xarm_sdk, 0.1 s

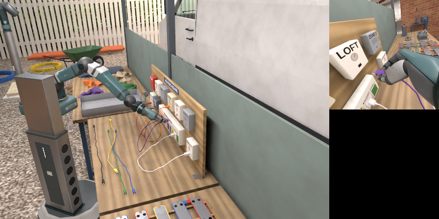R 68 -804 261, 53 -62 -58, -76 -65 0, 3, tips 16 35 124, 16 61 125, 7 45 63. Base. Camera -1245 -1406 964, 83 38 -40, 40 -92 -4
arm.set_servo_cartesian([68.1, -804.0, 260.6, -179.8, -54.4, -49.5])
arm.set_gripper_position(30)
arm.move_thumb(15.7, 34.7, 123.9)
arm.move_index(15.9, 61.2, 125.0)
arm.move_middle(6.5, 45.0, 62.8)
base.move(0.0, 0.0, 0.0)

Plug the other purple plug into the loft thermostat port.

arm.set_servo_cartesian([73.0, -827.8, 282.4, -179.8, -54.4, -49.0])
arm.set_gripper_position(0)
arm.move_thumb(16.7, 41.7, 121.9)
arm.move_index(16.9, 53.2, 123.0)
arm.move_middle(6.5, 45.0, 62.7)
